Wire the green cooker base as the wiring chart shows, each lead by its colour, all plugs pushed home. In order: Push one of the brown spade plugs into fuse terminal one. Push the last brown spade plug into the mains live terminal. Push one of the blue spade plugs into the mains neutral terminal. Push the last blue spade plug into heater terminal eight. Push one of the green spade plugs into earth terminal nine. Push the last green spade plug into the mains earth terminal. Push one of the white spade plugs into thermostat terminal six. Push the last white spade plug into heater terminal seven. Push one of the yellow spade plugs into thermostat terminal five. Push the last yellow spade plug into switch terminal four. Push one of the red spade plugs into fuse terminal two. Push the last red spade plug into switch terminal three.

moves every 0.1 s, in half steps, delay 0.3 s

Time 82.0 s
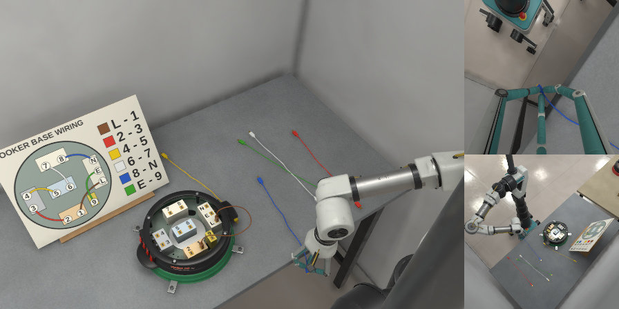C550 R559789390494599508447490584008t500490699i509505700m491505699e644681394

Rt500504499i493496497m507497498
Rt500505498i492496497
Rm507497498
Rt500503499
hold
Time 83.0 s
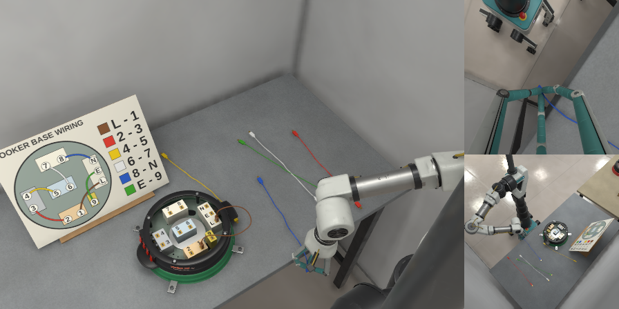C550 R559789390494599508447490584001t500494698i507503699m493503699e644681394

R499424494502502499500t500501500
R495418496502504499500t500502500i493497498m506497498
R480420509503512498500t500503499i493497497
R459424525504522500500e471474526
R433430544507536501500t500502499i495498498m505498498
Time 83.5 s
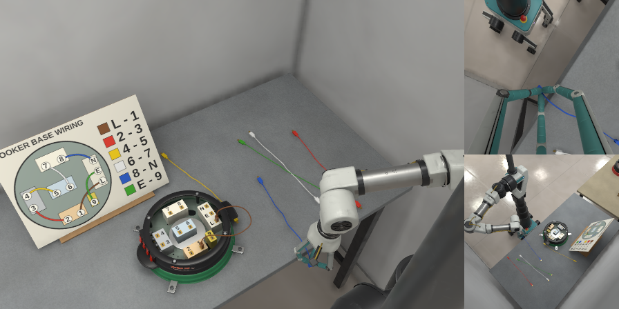C550 R560779390494599509447489584002t500493699i507503699m493503699e647679392

R412432560509546500500t500501500i496499499m504499499
R402436566511552499500i495498498m505498498
R395436570513554499500t500503499i494498498m506498498
R395438570513556499500t500502499i495498498m505498498
R394438573514556501500t500501500i496499499m504499499e384466551
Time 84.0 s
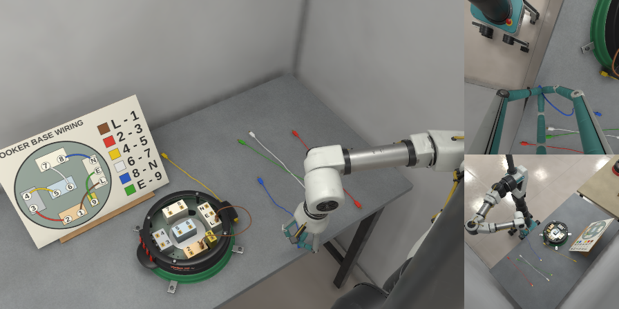C550 R549764398497599514466486593002t500493699i507503699m492503699e639674399

R394438573513556502500e384462542
R394438573513556502500
R394436573513556502500
R392438569514556501500i496499499m503499499
R391446554514556501500i497499499
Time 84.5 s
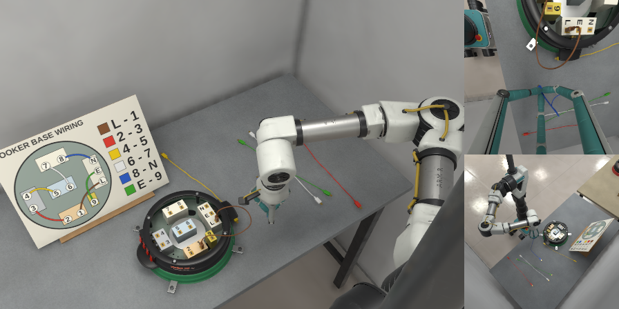C550 R528752414505597522505478597002t500493699i507503700m492503699e613667412

R386456534513556499500t500501500m503500499
R379470506514556501500t500501500
R375484481514554501500t500499500i497500499
R387502467512548500500t500500499m502500500
R408518467510540501500t500501500
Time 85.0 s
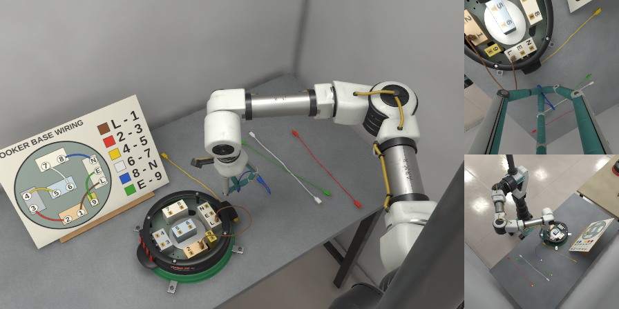C550 R506741427515595526543470585002t500493699i507503700m492503699e586661417

R441536476507526501500t500501500
R469546485505514502500i497498499m504499499
R487544493
R495536496i497499499m503499499
R498520497
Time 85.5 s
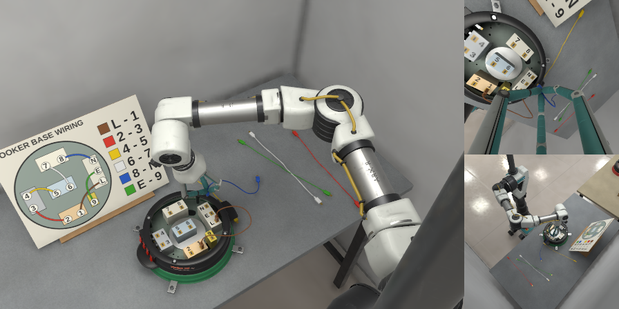C550 R487743423523593527565465567003t500493699i507504700m492504700e559662414

Ri497499499
hold
hold
hold
R496506497499498489500
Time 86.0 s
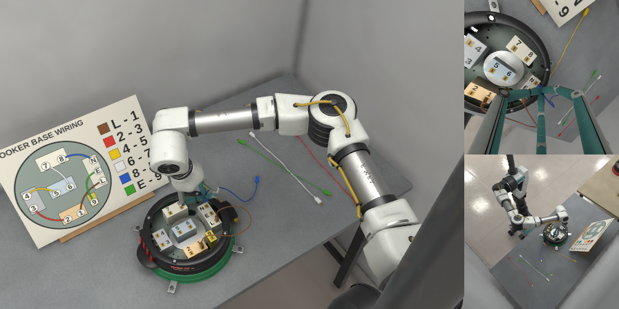C550 R486749422523593528567464566003t500493699i507503700m492504700e556666414

R495514496498498480500
R493520495501498481500
R495520496500498488500
R498512497
hold
hold
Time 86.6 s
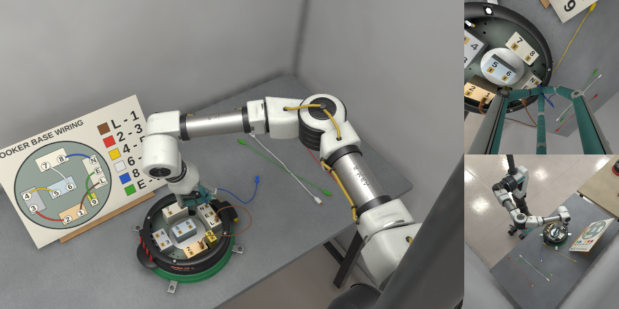C550 R486752422530591527563459567003t500493699i507503700m492504700e551667413

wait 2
R499500498
hold
R499502498
R499504498
R499504498
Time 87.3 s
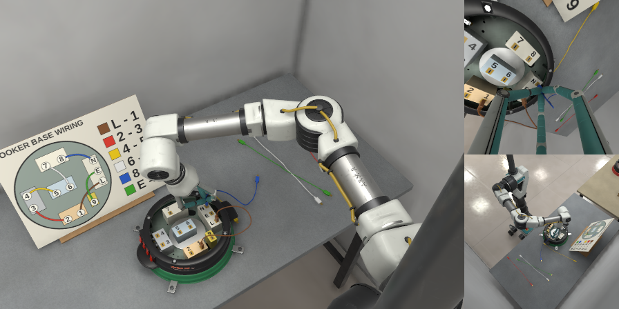C550 R486753422531591527562459567003t500493699i507503700m492504700e550668412

R499504498
R502502499498504505500
R502500499494510510500
R503500501492514514500i498499499
R503500501491516517500
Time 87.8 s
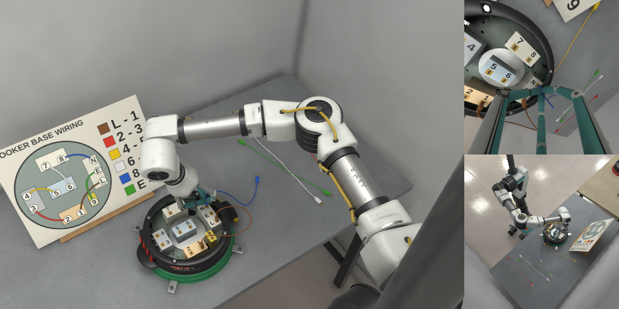C550 R486754422531591527562459567002t500493699i507503700m492504700e550669412

R503500501491516517500
R502500499491516517500
R502504499
R499506498
hold
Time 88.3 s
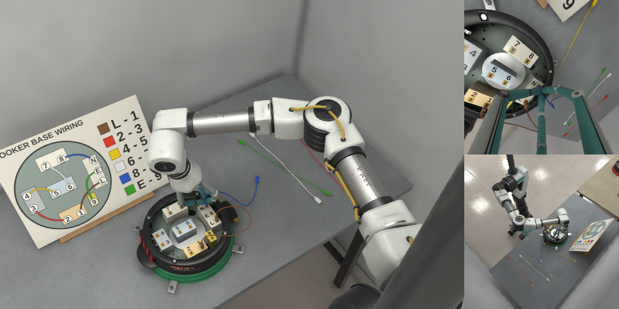C550 R486754422525595521571468563003t500493699i507504700m492504700e555670414

hold
hold
hold
R500506496
hold
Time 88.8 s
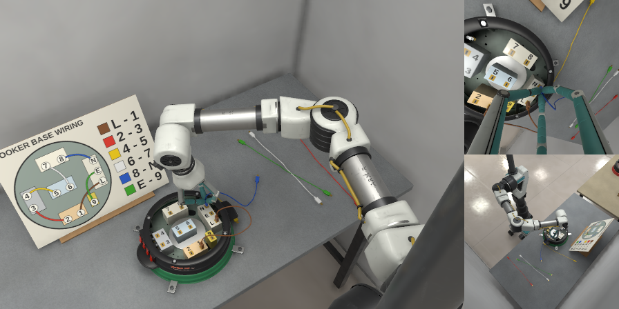C550 R486754422521596517575473560003t500493699i507504699m492505699e558671415

R502508495
R501510497
R501512497
R501514497i496499500
R501516497t500501500i495498499m504497499
R501518497t500502499i494497498m506496498
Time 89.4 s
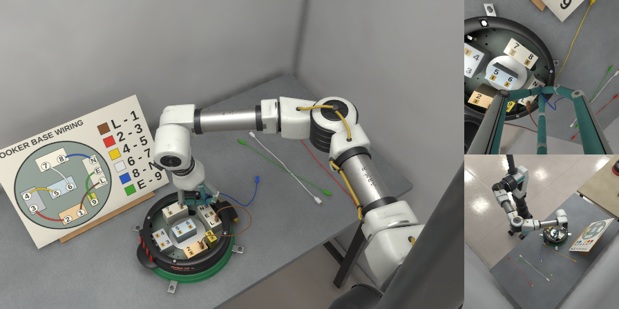C550 R486755422521596517575473560003t500493699i507504699m493505699e558671415

R502520499
R502522499i496497499
Rt500503499i494496498m508495498
Rt500504499i493496498m509494498
R501512497
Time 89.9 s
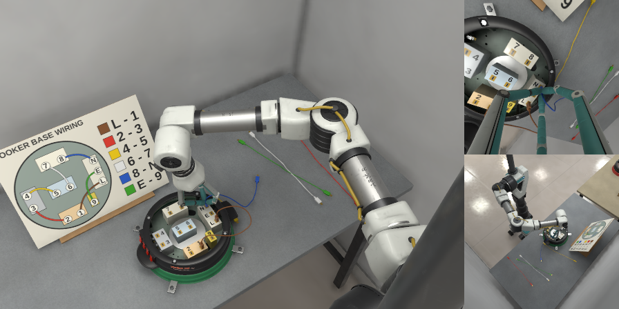C550 R485755422521596517575473560002t500494699i506504698m491506699e558672415

hold
R501508497
R501506497
R501504497t500502499m507494498
Ri493496498
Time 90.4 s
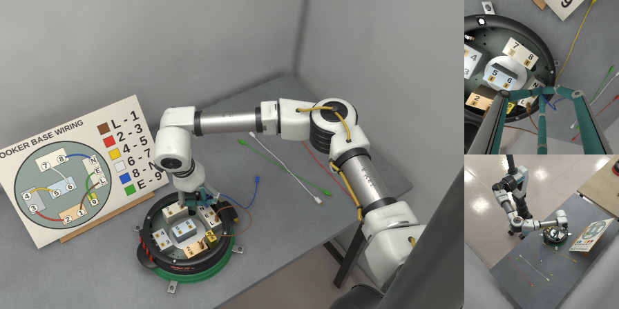C550 R486756422521596517575473560002t500495698i506504699m493506699e558672415

Rt500501499i494496498m506495498
Rt500501500
Rt500502500i493496498m507495498
Rt500503500i492496498m508494498
R498504497t500504498i492495497m508494497
R498500497t500502499i493496498m507495498
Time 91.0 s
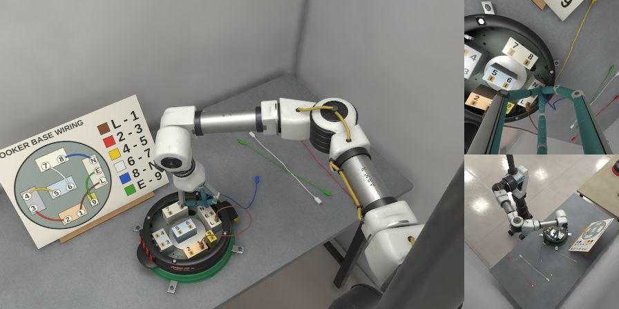C550 R486756422521596517575473560002t500495699i506503699m493505699e558672415

R500498496t500501499i495497498m505496498
R500498496t500496500i500500499m501498499
Rt500491501i505504500m496502500
Rt500490501i507505500m494503500
Ri507505501m493503501
Ri504502500m496501500
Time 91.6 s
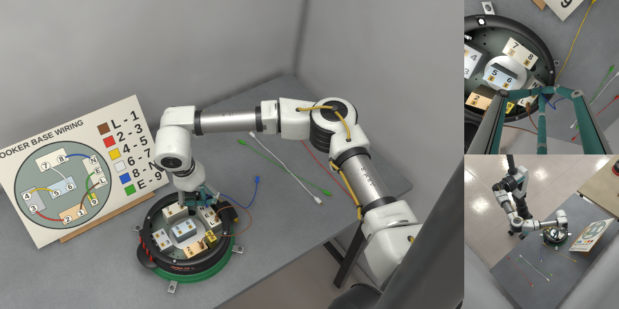C550 R486756422521596517575473560004t500493698i507503699m492505699e558672415

R499492498i501500500m499500500
R499482498
R499466498
R501446497
R504434500
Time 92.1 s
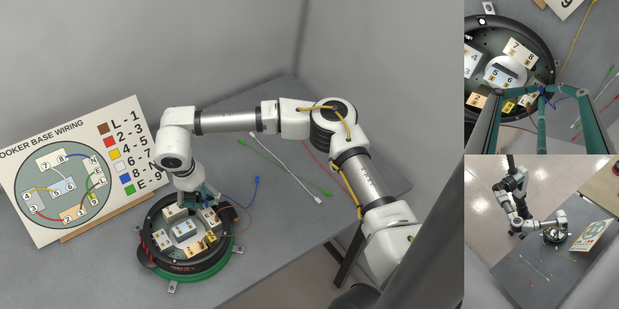C550 R486756422521596517575473560020t500484699i514508699m486508699e558672415

R509432504504502503500
R528448517509504504500t500505500i496498500m504498500e537468505
R551468533516508507500e562472509
R574488550523512512500t500505500i496498500m504498500
R591500564527514515500t500504499i494497498m506497498
